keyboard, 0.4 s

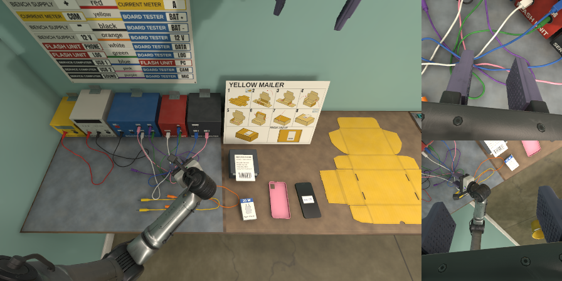R 172 180 355, 0 100 0, 90 0 -43, 94. L -127 695 275, -57 54 62, 73 0 68, 40. Base. Camera 822, 0 88 48, 100 0 0

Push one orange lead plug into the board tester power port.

L> a20 f27 s55 q16
